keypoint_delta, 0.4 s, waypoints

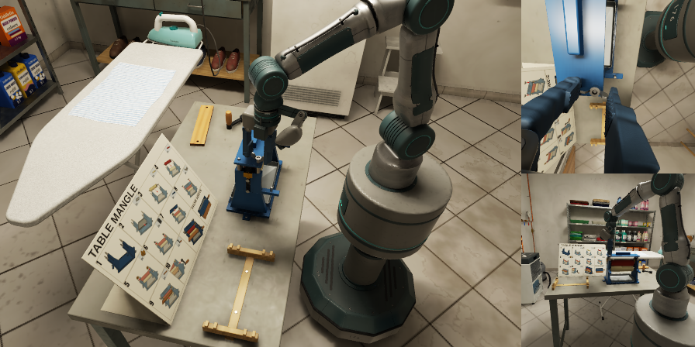R 27 671 733, 1 100 1, 90 0 -43, 43. Base. Camera 919, 1 71 71, 100 -2 0

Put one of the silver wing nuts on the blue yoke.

R496501495497501524504500470 B500499500
